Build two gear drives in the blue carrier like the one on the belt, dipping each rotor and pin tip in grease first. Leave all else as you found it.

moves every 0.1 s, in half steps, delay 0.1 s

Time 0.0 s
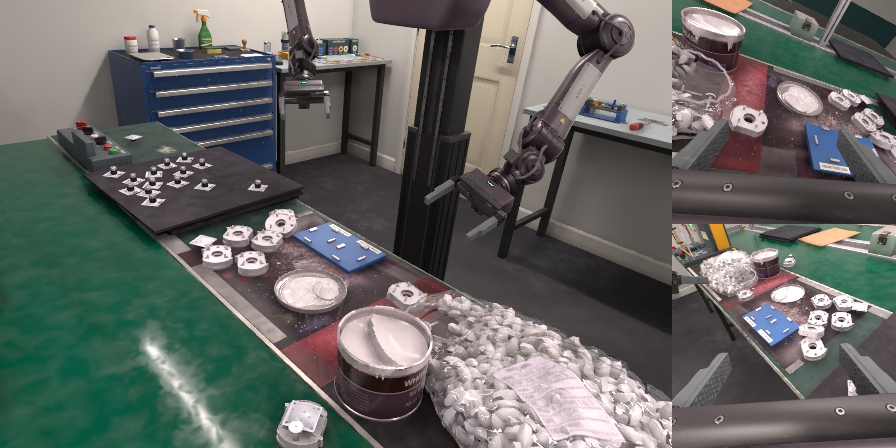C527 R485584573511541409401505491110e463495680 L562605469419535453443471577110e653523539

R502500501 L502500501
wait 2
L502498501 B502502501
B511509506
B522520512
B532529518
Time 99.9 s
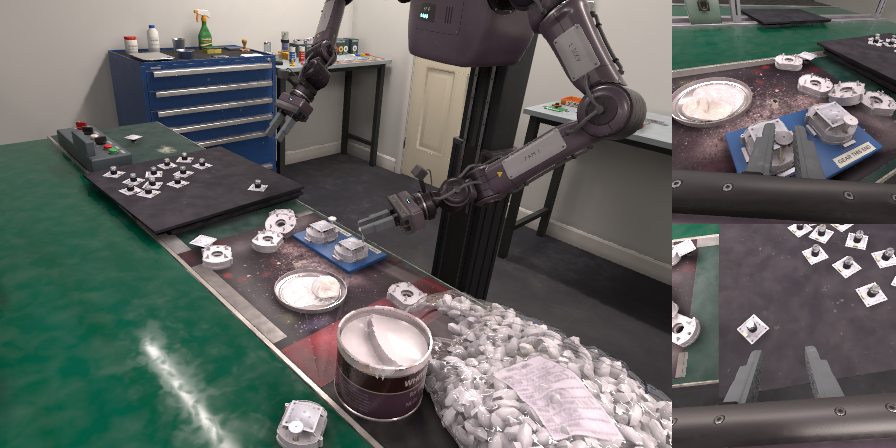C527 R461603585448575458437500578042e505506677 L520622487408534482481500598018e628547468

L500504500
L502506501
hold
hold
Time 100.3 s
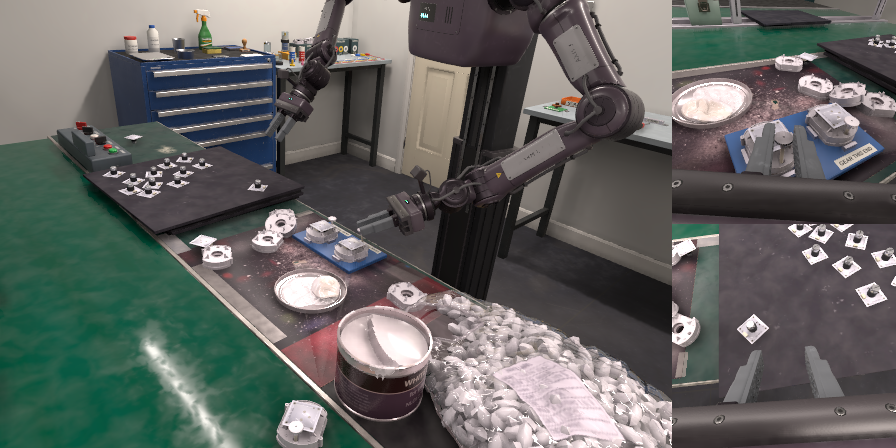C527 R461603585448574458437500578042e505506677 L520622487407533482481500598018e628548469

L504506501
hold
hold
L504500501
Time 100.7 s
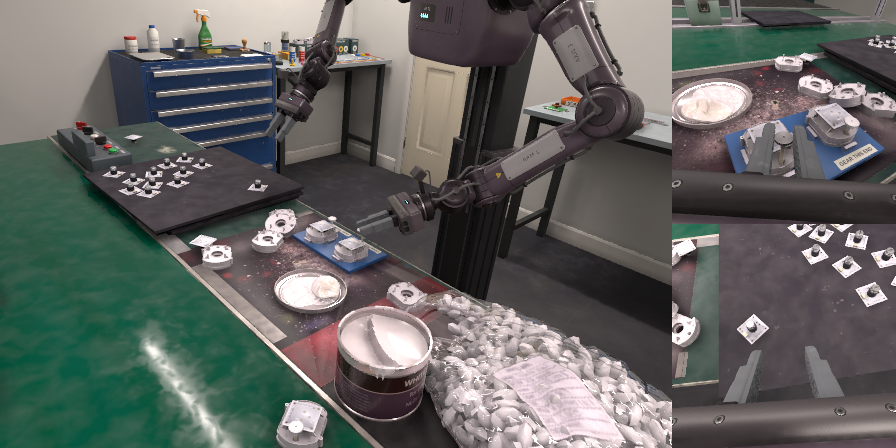C527 R461603585448574458437500578042e505506677 L520622487407533482481500598018e628548469

L504496501
L506490502
L506488502
hold
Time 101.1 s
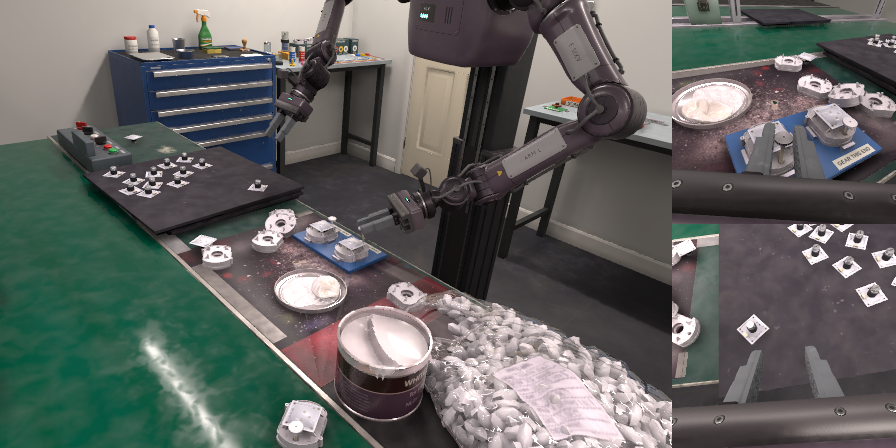C527 R461603585448574458437500578042e505506677 L521621487408534482481500598018e629546468

hold
L501498498
hold
hold
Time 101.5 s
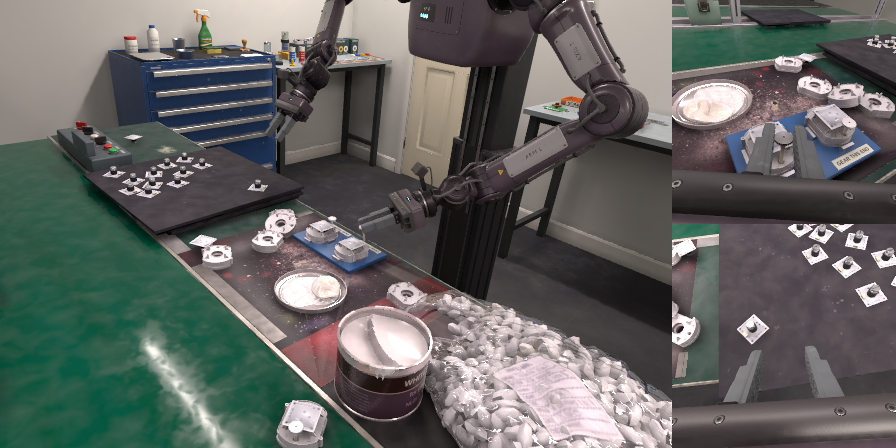C527 R461603585448575458437500578042e505506677 L521621487408534482481500598018e629546468

hold
hold
hold
hold
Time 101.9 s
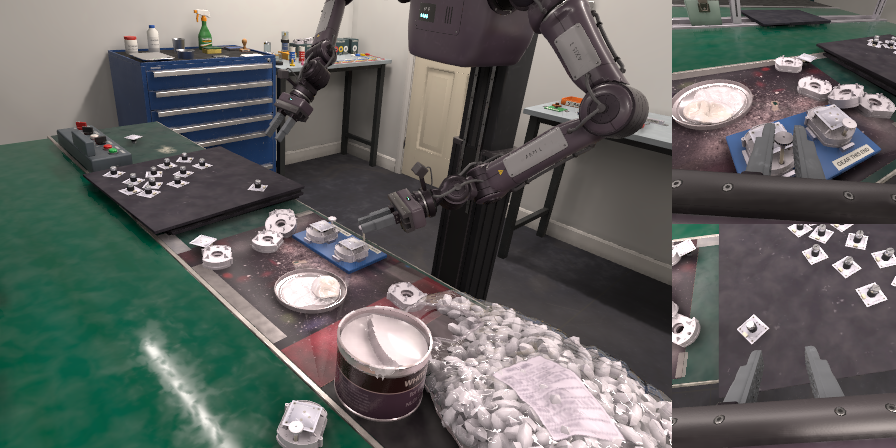C527 R461603585448574458437500578042e505506677 L521621487408534482481500598018e629546468

hold
hold
hold
hold
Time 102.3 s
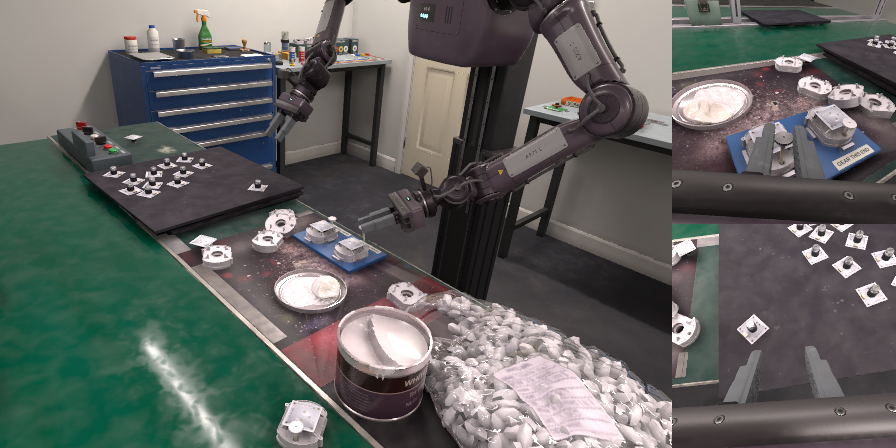C527 R461603585448575458437500578042e505506677 L521621487408534482481500598018e629546468

hold
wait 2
L502500501499500507500
L502502501498500511500
L504502501498500514500
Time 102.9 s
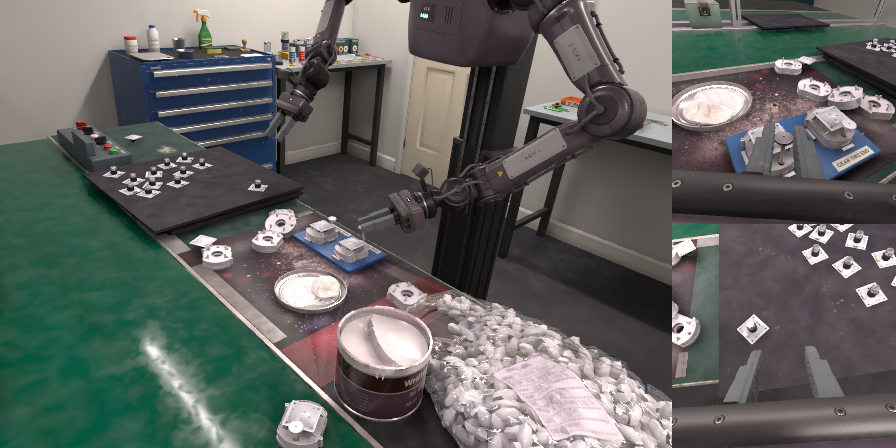C527 R461603585448575458437500578042e505506677 L521621487406530482481500598018e629548469

L504500501498500514500
L503502503498500514500
L502502501497500513500
hold
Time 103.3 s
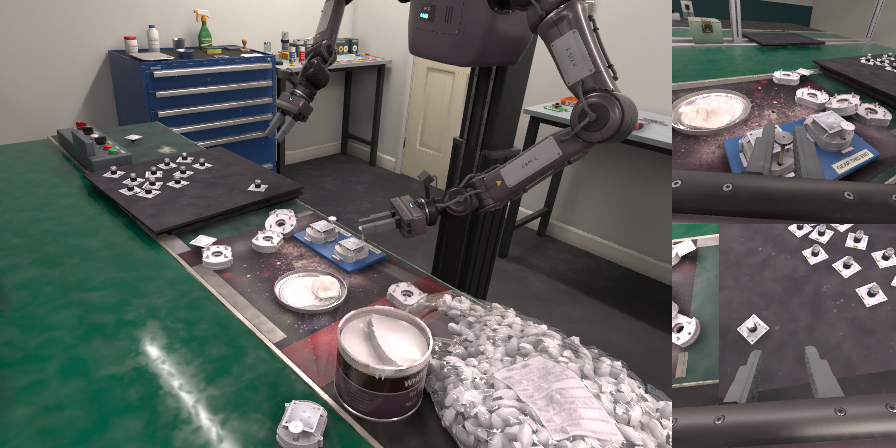C527 R461603585448575458437500578042e505506677 L521622488404519481481500598018e628552473

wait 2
L503500500
L502502501
L500504500
L498504499
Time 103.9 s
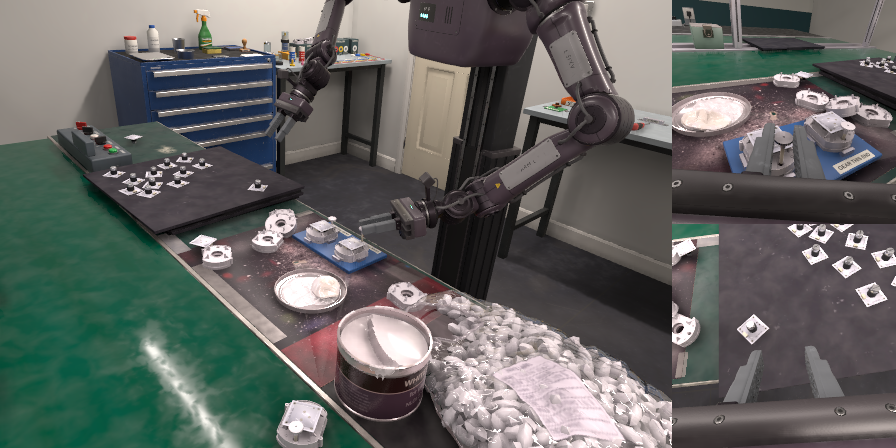C527 R461603585448574458437500578042e505506677 L521622488404519481481500598018e627552474

L500502500
L502502501
hold
hold
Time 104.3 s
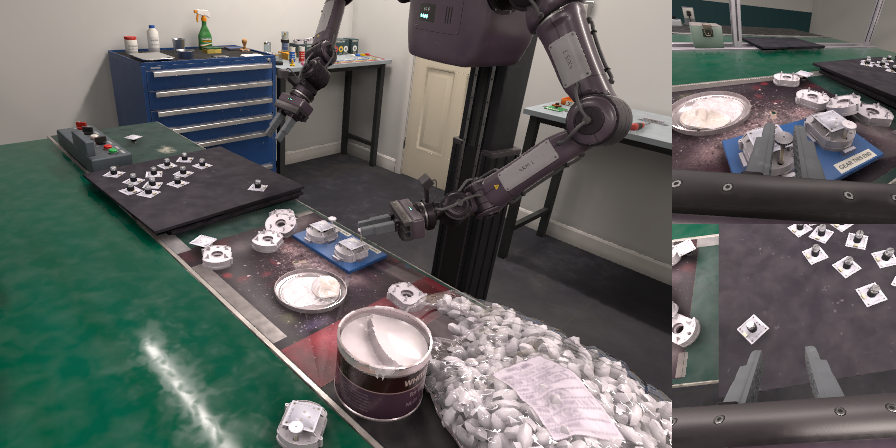C527 R461603585448575458437500578042e505506677 L520623488404519481481500598018e627553474

hold
L503506500
L503512500
L502514501
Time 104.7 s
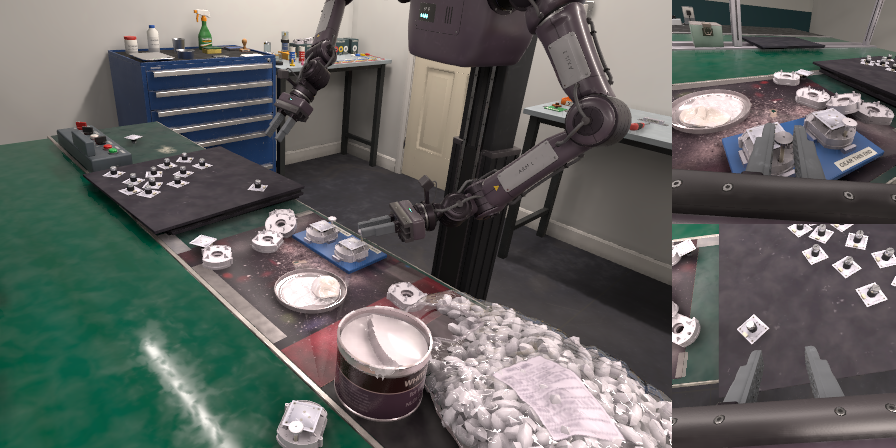C527 R461603585448575458437500578042e505506677 L521625488404519481481500598018e627553475

L500512500
L501506498
hold
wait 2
L503502500502500501512
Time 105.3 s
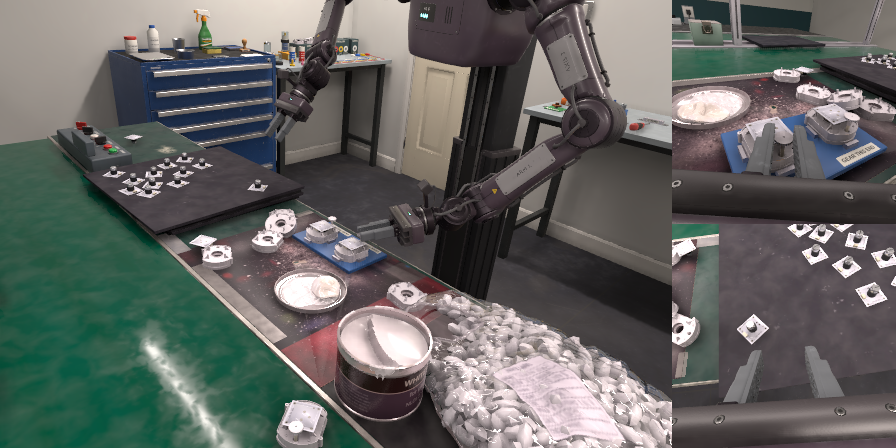C527 R461603585448574458437500578042e505506677 L520626488404519481481500598018e626554476

hold
hold
hold
hold
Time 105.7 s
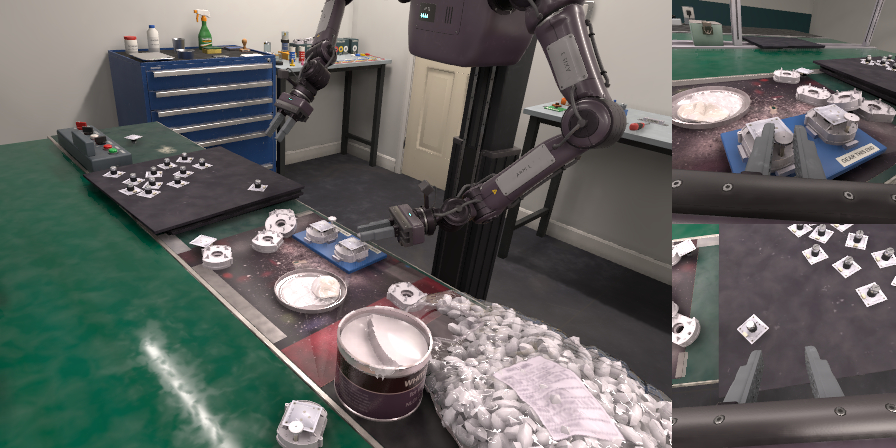C527 R461603585448575458437500578042e505506677 L521626488403518481481500598030e626555476

hold
hold
hold
hold
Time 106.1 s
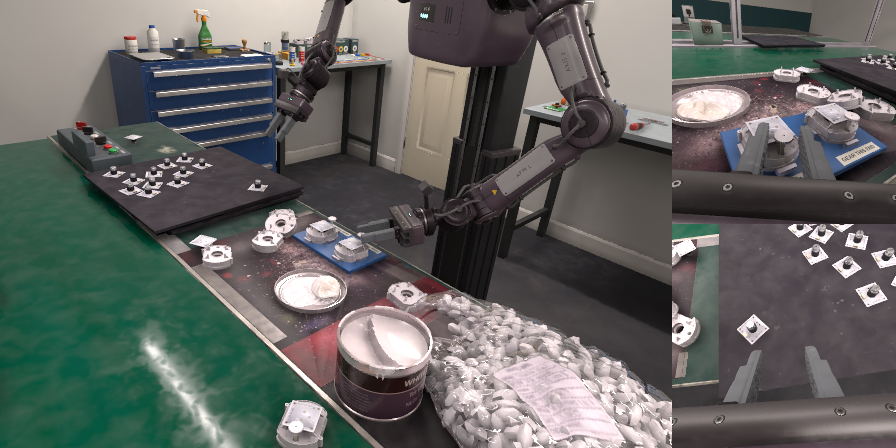C527 R461603585448574458437500578042e505506677 L520626488403518481481500598030e626555476

hold
hold
hold
hold
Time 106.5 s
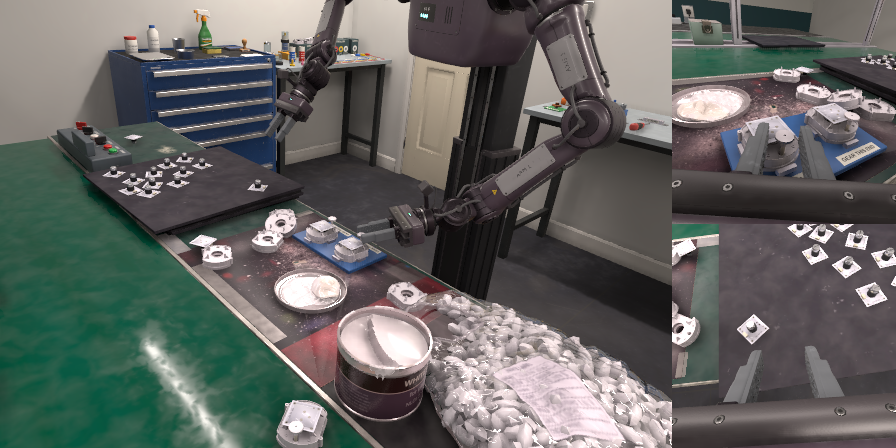C527 R461603585448575458437500578042e505506677 L520626488403518481481500598030e626555476

hold
hold
hold
hold
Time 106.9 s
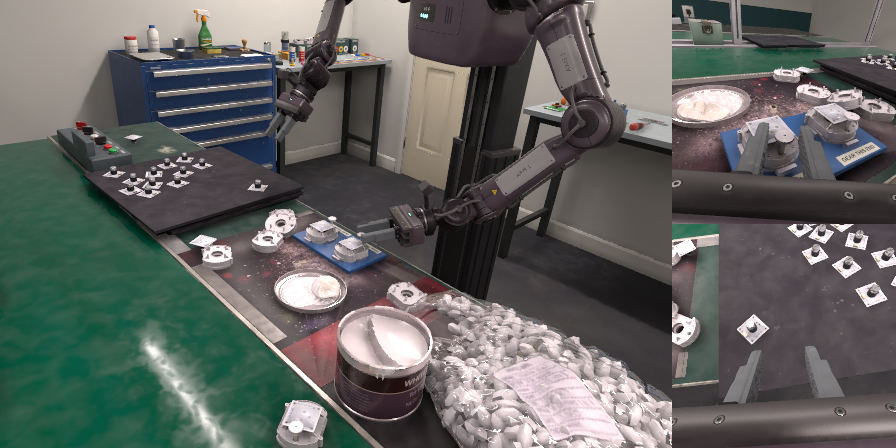C527 R461603585448574458437500578042e505506677 L520626488403518481481500598030e626555476

hold
L520494504
L537488506
L542472507
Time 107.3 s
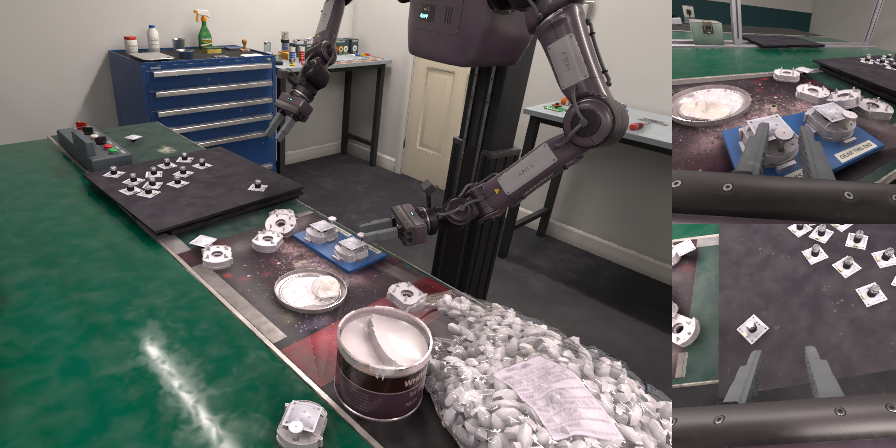C527 R461603585448575458437500578042e505506677 L524625488403519481481500598030e628553475

L539456505500500497540
L538450493504500480540
L537456485507500461540
L534466479509500450540
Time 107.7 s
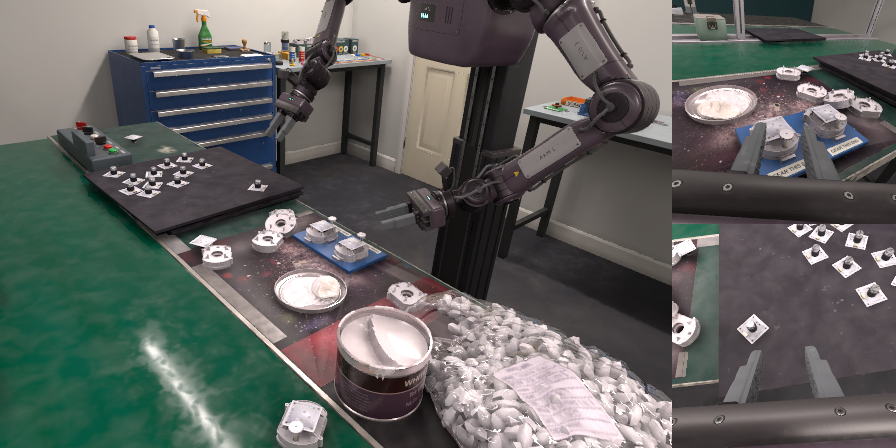C527 R461603585448574458437500578042e505506677 L533615487408534482481500598050e635539465

L531478477511500448530
L528486480510500453500
L523488486506500463500
L515492492504500480500
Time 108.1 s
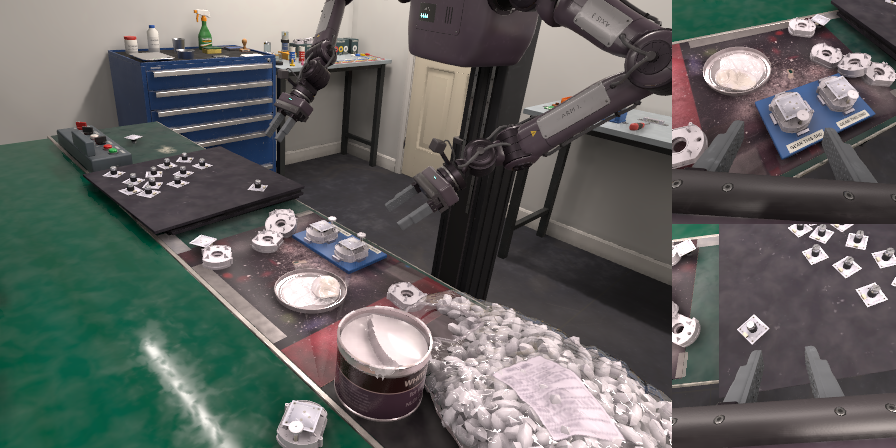C527 R461603585448574458437500578042e505506677 L539611483426566485481500598080e636520454

hold
hold
hold
hold
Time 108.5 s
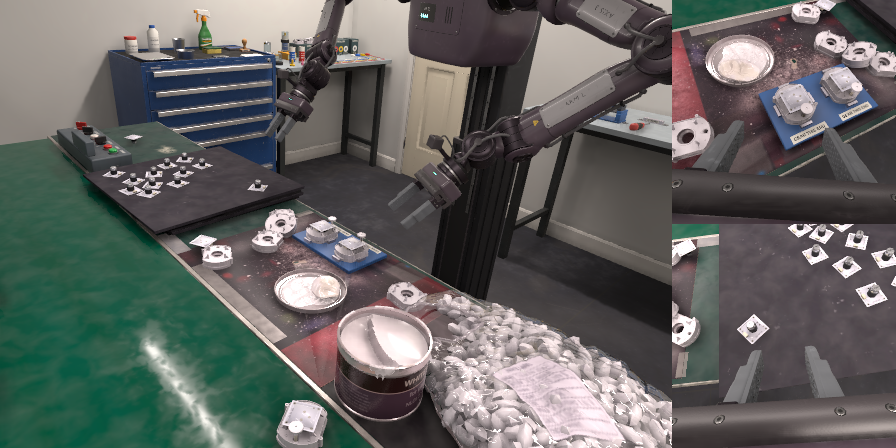C527 R461603585448574458437500578042e505506677 L539611482427567486481500598080e636518454

hold
hold
hold
hold
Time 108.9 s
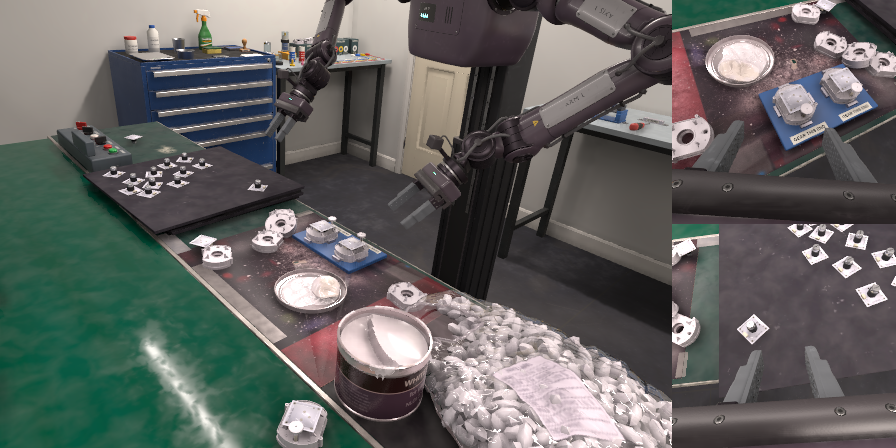C527 R461603585448575458437500578042e505506677 L539611482427567486481500598080e636518454

hold
hold
hold
hold
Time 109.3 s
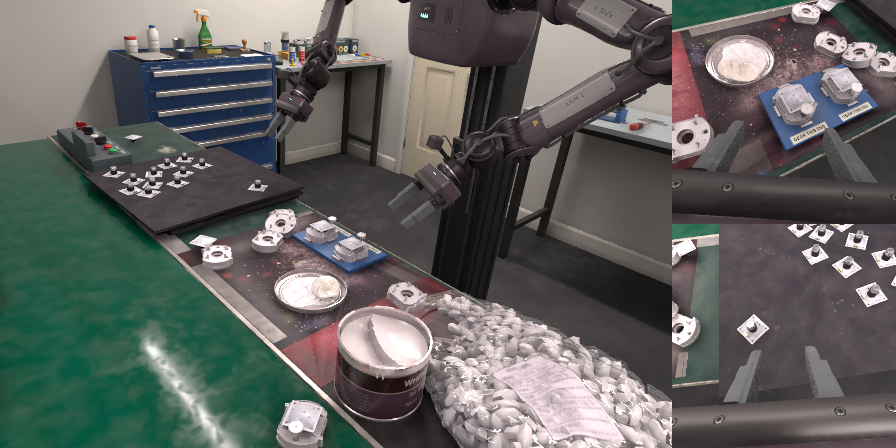C527 R461603585448575458437500578042e505506677 L539611482427567486481500598080e636518454

done
